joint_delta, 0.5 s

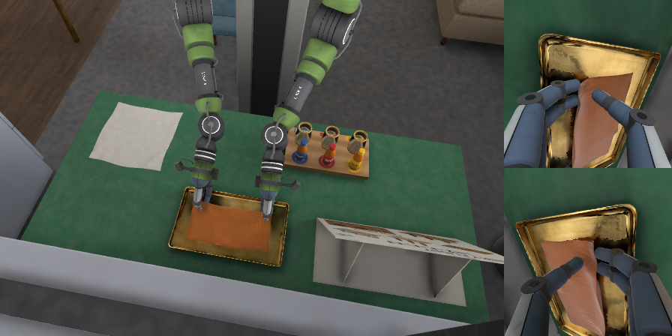R joints -21 5 60 -88 -21 -82, 586 -100 31, 44 -2 -90, -90 4 -44, 15, tips 0 -15 145, 12 17 146, -12 18 146. L joints -21 5 60 -87 -22 -83, 585 101 31, 44 3 -90, 90 5 44, 15, tips 0 14 144, 12 -18 146, -12 -18 146. Torso joints 828. Base. Camera 980 108 979, -50 -7 -86, -18 98 2

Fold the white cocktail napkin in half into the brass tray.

R494424707863439122517t500490500i500506500m500506500 L484427703831429158516t500511501i500495501m500495501 B500500500
